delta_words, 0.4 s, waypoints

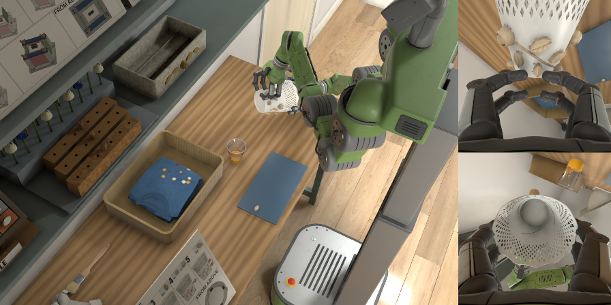R 273 1445 1432, -89 -14 -43, 36 35 -86, 112, tips 18 -64 147, 18 64 147, -18 64 147, -18 -62 147. L 169 1378 1377, -34 94 -5, 45 12 -88, 20, tips 18 18 131, 18 -18 131, -18 -18 131, -18 18 130. Base. Camera 1606, 2 78 62, 100 -3 0

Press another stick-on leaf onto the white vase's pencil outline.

R up 1 near 1 tipaway 0 close 15t499527503i502456501m502457501r502537501 L left 1 up 1 away 4 close 1t501499500i500500501m500500500r500500500 B500501500
